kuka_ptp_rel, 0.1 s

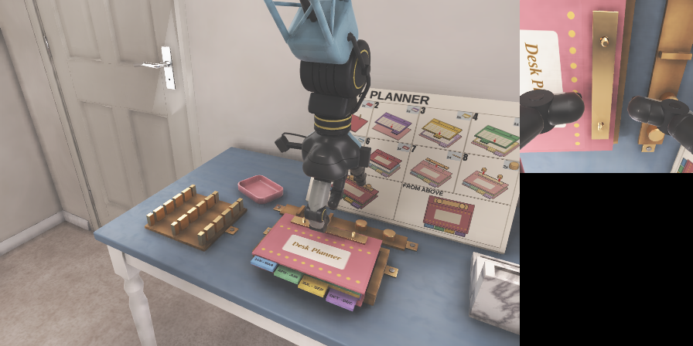R joints 39 58 27 86 -35 40 -8, 782 -284 87, 7 -1 -100, 98 18 7, 36, tips 0 -31 157, 30 122 159, 0 29 160, -30 125 157. Torso joints 561. Base. Camera 293 -522 450, 68 57 -46, 63 -77 -2

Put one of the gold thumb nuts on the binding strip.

PTP_REL {A1 -0.67, A2 -0.30, A3 0.04, A4 -0.67, A5 0.47, A6 1.82, A7 0.09}
GRIP(36.4)
